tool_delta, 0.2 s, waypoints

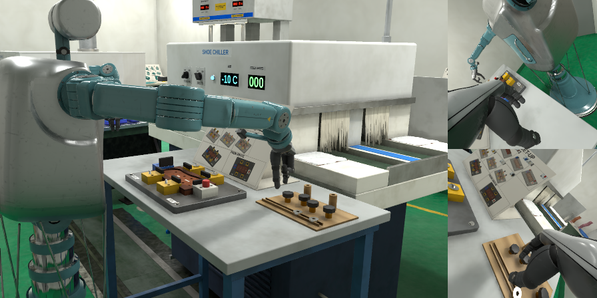R 162 351 1125, -1 100 0, 53 0 85, 20, tips 15 23 125, 15 72 126, 7 43 74. L -432 289 1634, 0 100 0, -40 0 92, 64, tips 15 -7 124, 21 -87 126, 4 -86 125. Base. Camera 442, 0 23 97, 100 -1 0

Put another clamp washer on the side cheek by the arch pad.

R457489511499499507500t500500500i499499499m500500500 L500500500500500500501t500500500i500500500m500500500 B500500500
